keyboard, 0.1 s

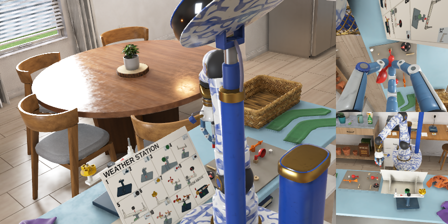R 97 812 1414, 1 100 0, -7 0 100, 5, tips 0 -17 146, 6 4 146, -6 4 147. Base. Camera 1048, -4 43 90, 100 10 0

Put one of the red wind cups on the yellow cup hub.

> a21 r7 s17 e5 x5
